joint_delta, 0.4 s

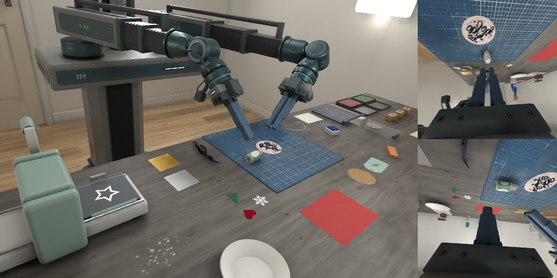R joints -19 58 62 -9 -45 13, 708 34 853, 70 13 -70, -18 98 1, 0. L joints 13 127 105 45 -93 -93, 694 143 852, 11 -70 -70, 99 15 0, 8. Torso joints 532. Camera 1104 -416 1154, -68 56 -48, 60 80 9

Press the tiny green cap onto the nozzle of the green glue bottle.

R501501501502497498500 L499500500497501500498 T467
